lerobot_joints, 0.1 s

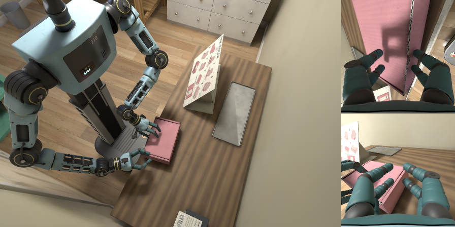R joints -4 43 -42 85 3 29 123, 435 -143 129, 68 71 -16, 70 -70 -15, 18, tips 18 -17 131, 19 17 131, -19 17 131, -19 -17 131. L joints 40 8 -103 89 5 -88 115, 367 -3 75, 57 16 -81, -78 -21 -59, 58, tips 19 37 131, 19 -37 131, -19 -37 131, -19 37 131. Torso joints 884. Base. Camera 668 -311 1113, -24 40 -89, 85 53 0
{"right_j1.pos": -4.3, "right_j2.pos": 43.1, "right_j3.pos": -42.3, "right_j4.pos": 85.0, "right_j5.pos": 3.2, "right_j6.pos": 29.3, "right_j7.pos": 123.4, "right_grip.pos": 16, "right_thumb_x.pos": 18.2, "right_thumb_y.pos": -16.9, "right_thumb_z.pos": 131.1, "right_index_x.pos": 18.6, "right_index_y.pos": 16.9, "right_index_z.pos": 131.0, "right_middle_x.pos": -18.6, "right_middle_y.pos": 17.1, "right_middle_z.pos": 130.7, "right_ring_x.pos": -18.6, "right_ring_y.pos": -17.2, "right_ring_z.pos": 131.2, "left_j1.pos": 40.3, "left_j2.pos": 8.4, "left_j3.pos": -103.2, "left_j4.pos": 88.8, "left_j5.pos": 5.2, "left_j6.pos": -88.3, "left_j7.pos": 114.9, "left_grip.pos": 52, "left_thumb_x.pos": 18.7, "left_thumb_y.pos": 37.0, "left_thumb_z.pos": 130.9, "left_index_x.pos": 18.6, "left_index_y.pos": -37.3, "left_index_z.pos": 130.8, "left_middle_x.pos": -18.6, "left_middle_y.pos": -37.4, "left_middle_z.pos": 130.9, "left_ring_x.pos": -18.6, "left_ring_y.pos": 37.2, "left_ring_z.pos": 131.1, "t1.pos": 883.7, "forward.pos": 0.0, "left.pos": 0.0, "turn_left.pos": 0.0}

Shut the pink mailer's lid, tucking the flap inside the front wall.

{"right_j1.pos": -4.3, "right_j2.pos": 43.2, "right_j3.pos": -42.2, "right_j4.pos": 85.2, "right_j5.pos": 3.2, "right_j6.pos": 29.3, "right_j7.pos": 123.3, "right_grip.pos": 16, "right_thumb_x.pos": 18.2, "right_thumb_y.pos": -16.9, "right_thumb_z.pos": 131.1, "right_index_x.pos": 18.6, "right_index_y.pos": 16.7, "right_index_z.pos": 131.0, "right_middle_x.pos": -18.6, "right_middle_y.pos": 17.2, "right_middle_z.pos": 130.4, "right_ring_x.pos": -18.6, "right_ring_y.pos": -16.8, "right_ring_z.pos": 131.2, "left_j1.pos": 44.2, "left_j2.pos": 12.5, "left_j3.pos": -99.0, "left_j4.pos": 97.9, "left_j5.pos": 14.3, "left_j6.pos": -90.3, "left_j7.pos": 110.1, "left_grip.pos": 41, "left_thumb_x.pos": 18.7, "left_thumb_y.pos": 36.2, "left_thumb_z.pos": 131.8, "left_index_x.pos": 18.6, "left_index_y.pos": -25.3, "left_index_z.pos": 130.8, "left_middle_x.pos": -18.6, "left_middle_y.pos": -25.4, "left_middle_z.pos": 130.9, "left_ring_x.pos": -18.6, "left_ring_y.pos": 36.6, "left_ring_z.pos": 131.1, "t1.pos": 883.2, "forward.pos": 0.1, "left.pos": -0.2, "turn_left.pos": 0.0}
